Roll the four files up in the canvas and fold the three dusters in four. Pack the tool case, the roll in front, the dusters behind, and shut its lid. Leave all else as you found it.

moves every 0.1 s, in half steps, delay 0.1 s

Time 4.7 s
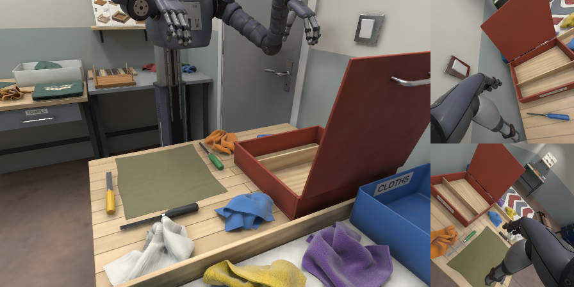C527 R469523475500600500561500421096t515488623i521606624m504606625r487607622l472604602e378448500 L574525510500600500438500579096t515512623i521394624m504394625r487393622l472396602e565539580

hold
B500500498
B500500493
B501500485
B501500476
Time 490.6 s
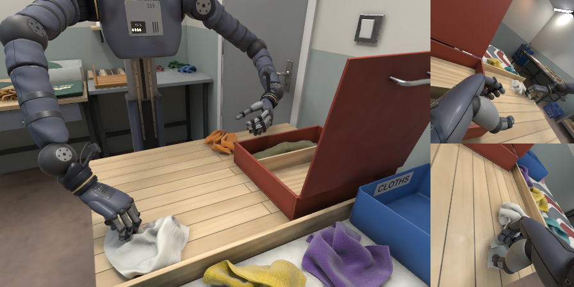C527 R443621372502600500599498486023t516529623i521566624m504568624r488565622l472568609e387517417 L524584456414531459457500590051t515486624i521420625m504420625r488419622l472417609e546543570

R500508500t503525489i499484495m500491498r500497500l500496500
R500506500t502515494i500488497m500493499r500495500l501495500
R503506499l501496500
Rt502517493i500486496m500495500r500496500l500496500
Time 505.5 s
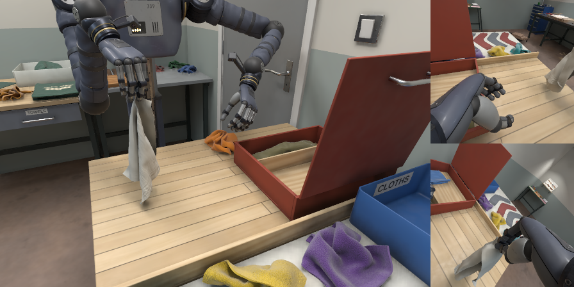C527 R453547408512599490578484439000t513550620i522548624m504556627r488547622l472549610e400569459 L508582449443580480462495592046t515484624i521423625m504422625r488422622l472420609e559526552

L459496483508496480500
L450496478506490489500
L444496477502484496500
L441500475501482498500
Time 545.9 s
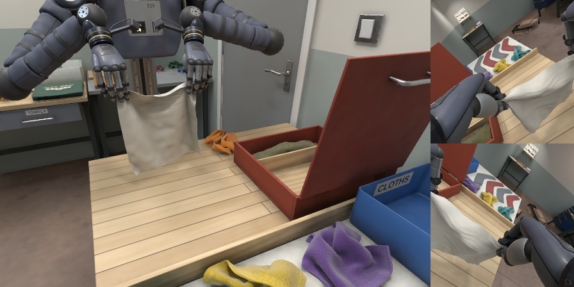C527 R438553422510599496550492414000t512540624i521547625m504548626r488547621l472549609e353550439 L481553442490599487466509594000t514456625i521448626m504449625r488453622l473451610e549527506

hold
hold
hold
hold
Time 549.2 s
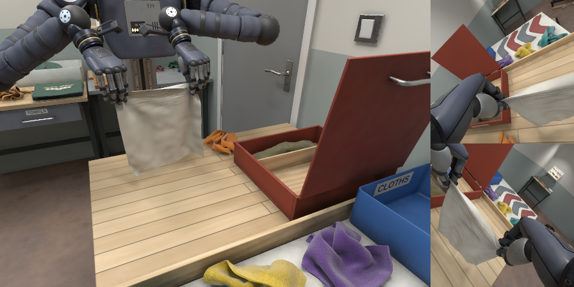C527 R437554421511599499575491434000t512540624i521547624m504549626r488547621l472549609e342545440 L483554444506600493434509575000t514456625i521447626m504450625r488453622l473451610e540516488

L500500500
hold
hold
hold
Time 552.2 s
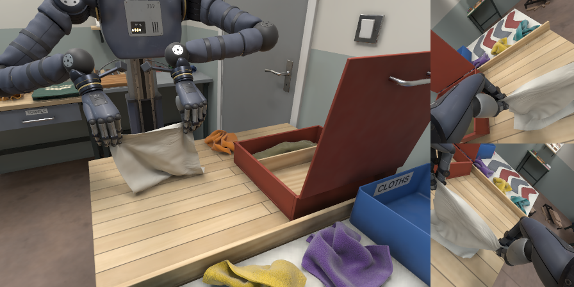C527 R432582410505600507561502421000t513540624i521547625m504548626r488547621l472549609e339551448 L478582432495600499449498586000t514456625i521447626m504449625r488453622l473451610e540522490

R502522471502506501500 L502522474501504503500
R502524474503506499500 L502524474501506503500
R504524475503506499500 L505524473
R507522474500504500500 L507522474499504502500
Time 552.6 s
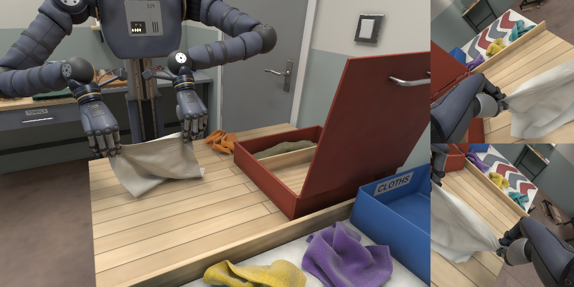C527 R433588404505599509557504418000t513540624i521547625m504548626r488547621l472549609e342553448 L479588425493600500453497588000t514456625i521447626m504449625r488453622l473451610e539524490

R510522473499502502500 L509522475499504502500
R510522476499502502500 L510524476501504503500
R510522476500504500500 L513524475502504501500
R509524475 L511522474500504500500e494500495
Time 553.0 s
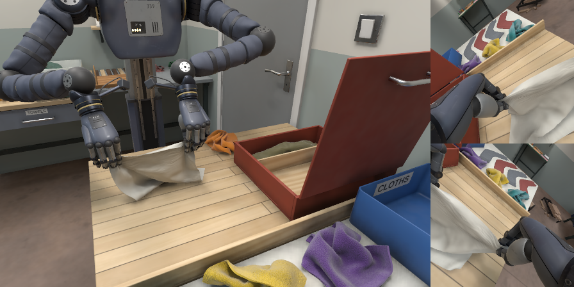C527 R435593398505600508556504417000t513540624i521547625m504548626r488547621l472549609e346555447 L481593420491600501455495589000t514456625i521447626m504449625r488453622l473451610e538526489

R509524475502502501500 L510522476500504500500
R511522474502502501500 L510522476499504502500
R511522474 L510522476
R510524476500504500500 L511522474502502501500
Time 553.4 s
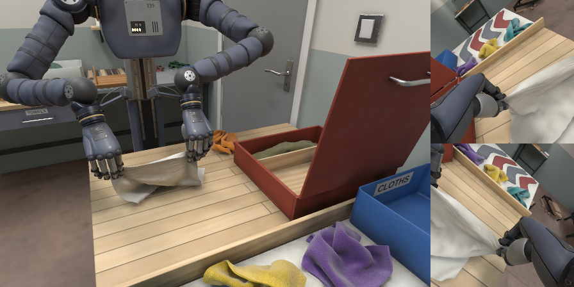C527 R438598393504599510555506416000t513540624i521547625m504548626r488547621l472549609e350556445 L483598414491600501458495590000t514456625i521447626m504449625r488453622l473451610e536527488

R510524476 L511524474502504501500
R509522475 L510524476
R510522473500502500500 L510522476499504502500
R510522476501504503500 L510522476499504502500
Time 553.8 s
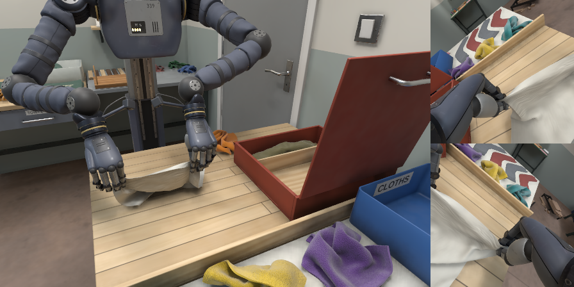C527 R440603387505599510553506415000t513540624i521547625m504548626r488547621l472549609e355557444 L486603409490599502460494591000t514456625i521447626m504449625r488453622l473451610e534529487

R510522476 L510522476502504501500
R510518481500502500500 L509518482
R505514487 L507512486500502500500
R503506495
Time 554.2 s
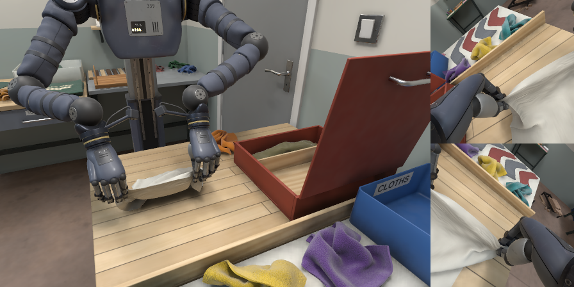C527 R442607383504599511552507415000t513540624i521547625m504548626r488547621l472549609e359558443 L488607405490599503462493592000t514456625i521447626m504449625r488453622l473451610e531530486

L500502500
hold
L500500500
Le502492496
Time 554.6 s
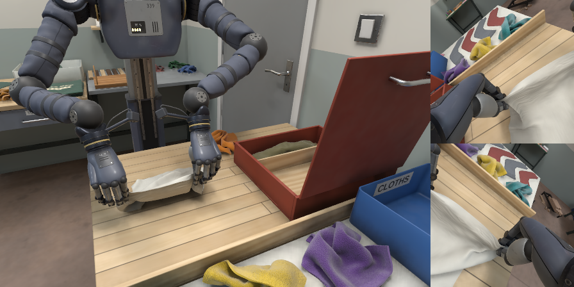C527 R442607383504599510552507415000t513540624i521547625m504548626r488547621l472549609e360558443 L488607405490599503462493592000t514456625i521447626m504449625r488453622l473451610e531530486

hold
R498500499
hold
R499494506 L501494507
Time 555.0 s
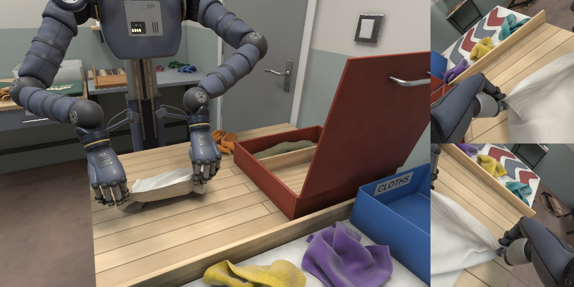C527 R442607383504599510552507415000t513540624i521547625m504548626r488547621l472549609e360558443 L488607405490599503462493592000t514456625i521447626m504449625r488453622l473451610e531529485

R500488513 L501488514
R500482522 L500480521498498499500
R500478530498498499500 L499476527
R499476531 L499474531498498499500
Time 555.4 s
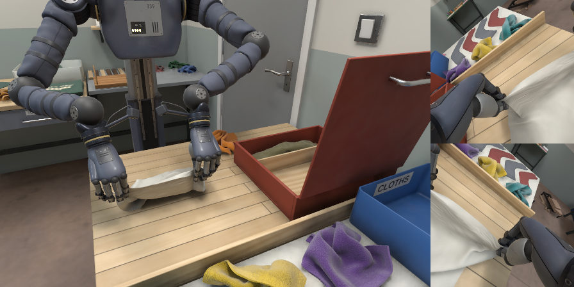C527 R442604387504599510552506415000t513540624i521547625m504548626r488547621l472549609e357558444 L488604409490599502461494592000t514456625i521447626m504449625r488453622l473451610e535528488

R500474530 L499474531499498497500
R500474530498498499500 L500476530499496497500
R500476530 L500476530
R499476531 L499476531500498500500
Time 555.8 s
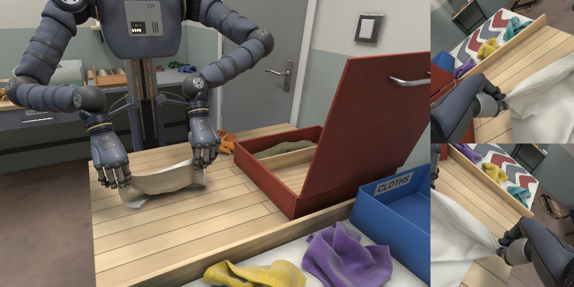C527 R442599393505600508553505415000t513540624i521547625m504548626r488547621l472549609e354558446 L488599414491600501459496591000t514456625i521447626m504449625r488453622l473451610e539526491

R499474531500498500500 L499476531500498500500
R499476531498498499500 L501476532498498499500e517484511
R500476530498498499500 L502476530499498497500
R502478530498498499500 L502478530499498497500
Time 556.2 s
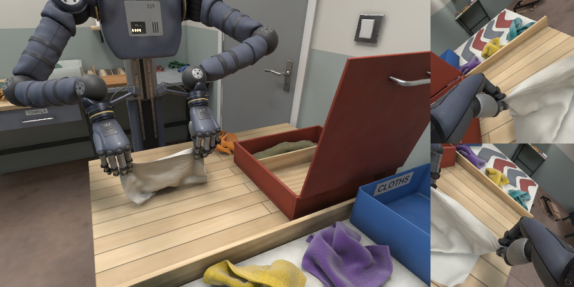C527 R442593400505600507554503416000t513540624i521547625m504548626r488547621l472549609e351558447 L488593422492600500458497590000t514456625i521447626m504449625r488453622l473451610e542524494

R504478531498498499500 L503478533498498499500
R505480534498496499500e490496502 L505478534498496499500
R505480534 L505480534
R503478533499498497500 L504480531498498499500
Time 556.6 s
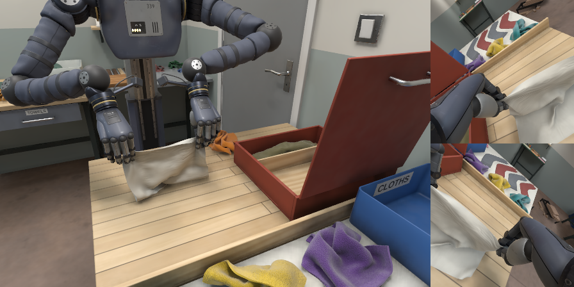C527 R442589407506600506556501417000t513540624i521547625m504548626r488547621l472549609e350557448 L488589429493600498455499590000t514456625i521447626m504449625r488453622l473451610e546522497

R503480533499498497500 L504480531498498499500
R502484526498498499500 L502484526498498499500
R501488519 L503488520
R502494510 L502494510
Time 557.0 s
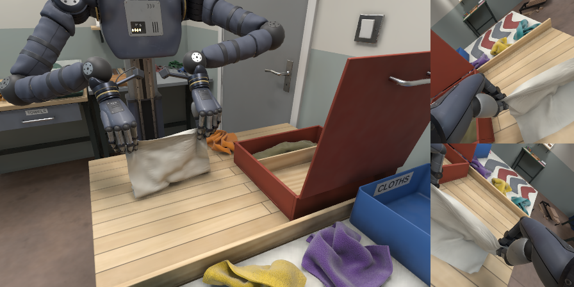C527 R443585413507600505557500418000t513540624i521547625m504548626r488547621l472549609e349558449 L489585434494600497454500589000t514456625i521447626m504449625r488453622l473451610e548522501

hold
hold
hold
hold
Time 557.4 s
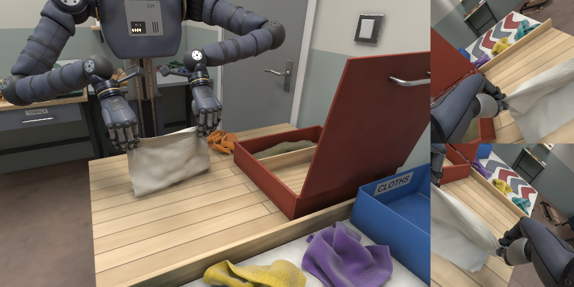C527 R443585413507600505557500418000t513540624i521547625m504548626r488547621l472549609e349558449 L489585435494600497454500589000t514456625i521447626m504449625r488453622l473451610e548521501

hold
hold
hold
hold
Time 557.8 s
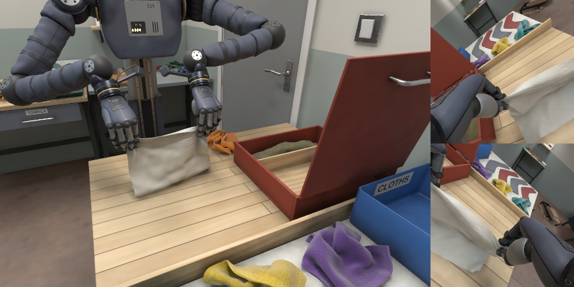C527 R443585413507600505557500418000t513540624i521547625m504548626r488547621l472549609e349558449 L489585435494600497454500589000t514456625i521447626m504449625r488453622l473451610e548521501

hold
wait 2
R504506493500498500500 L504506497500498500500
R507514486500496500500 L506514492
R513522480500494500500 L509522487500496500500
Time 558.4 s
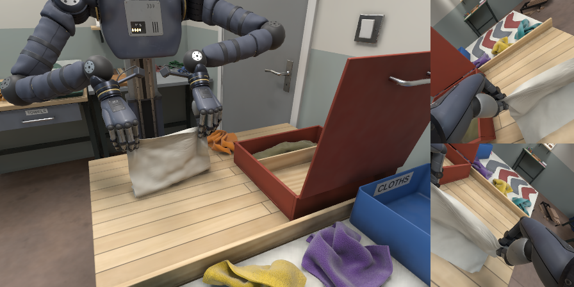C527 R444586412507600505558500419000t513540624i521547625m504548626r488547621l472549609e350558448 L490586434494600497454500589000t514456625i521447626m504449625r488453622l473451610e548522501

R516526474500494500500 L512526481500494500500
R518528471500494500500 L513528480500494500500e492508494
R519528469498494499500 L513528480500494500500e493504492
R518528471498494499500 L515528481500492500500
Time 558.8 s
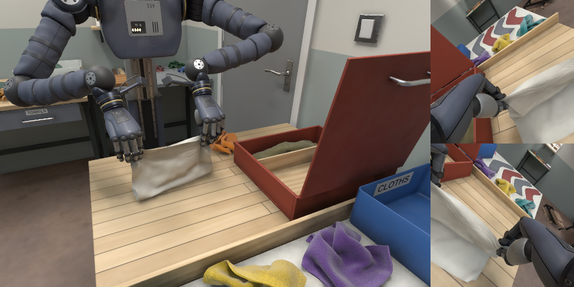C527 R448592406507600506562500421000t513540624i521547625m504549626r488547621l472549609e353558447 L492592430494600497450500586000t514456625i521447626m504449625r488453622l473451610e546524499

R518530471500494500500 L514528482500492500500
R519530472500494500500 L515528481498494499500
R519528472 L516530479498496499500
R518526471498496499500 L514530478500496500500
